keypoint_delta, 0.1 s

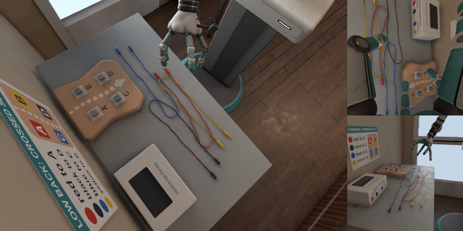R 83 540 352, -5 73 -68, -99 6 13, 108, tips 0 -67 147, 113 -36 129, 35 48 147, -35 48 147, -113 -36 129. Base. Camera 804, 11 95 28, 99 -11 0

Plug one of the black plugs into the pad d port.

R529502435473514512513517529t500508500m493491500r507491500l500500500 B500500500
